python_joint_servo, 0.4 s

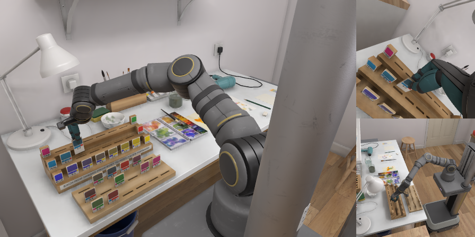R joints 21 67 58 75 -91 45 61, 646 127 126, -1 0 -100, 100 -1 -1, 0, tips 12 32 104, 17 43 106, 4 45 105. Torso joints 563. Base. Camera -129 366 634, 64 -59 -49, -67 -75 2
arm.servo_j([0.359, 1.162, 1.013, 1.311, -1.587, 0.783, 1.071])
arm.gripper.move(0.000)
arm.move_thumb(0.012, 0.032, 0.104)
arm.move_index(0.017, 0.043, 0.106)
arm.move_middle(0.004, 0.045, 0.105)
torso.move(0.563)
base.move(0.000, 0.000, 0.000)

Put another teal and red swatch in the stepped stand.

arm.servo_j([0.351, 1.170, 1.005, 1.302, -1.599, 0.776, 1.078])
arm.move_thumb(0.014, 0.043, 0.100)
arm.move_index(0.017, 0.035, 0.103)
arm.move_middle(0.003, 0.042, 0.104)
base.move(0.000, 0.000, -0.001)
